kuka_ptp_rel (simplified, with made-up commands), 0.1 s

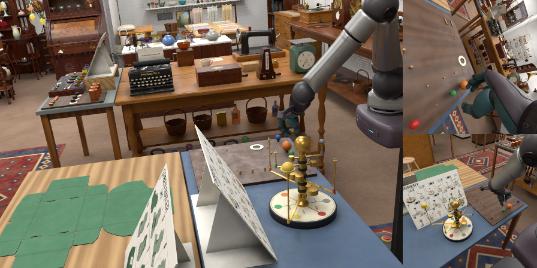R joints -52 35 -46 121 -26 39 86, 404 -45 124, -29 -16 -94, 50 -87 0, 34, tips 15 22 124, 24 71 126, 6 71 125, -10 40 66, -21 39 60. Torso joints 668. Base. Camera 773 1422 736, -1 -93 -36, -99 5 -9

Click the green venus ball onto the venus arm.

PTP_REL {A1 1.00, A2 2.15, A3 0.82, A4 -0.27, A5 0.55, A6 -1.58, A7 0.39}
GRIP(33.9)
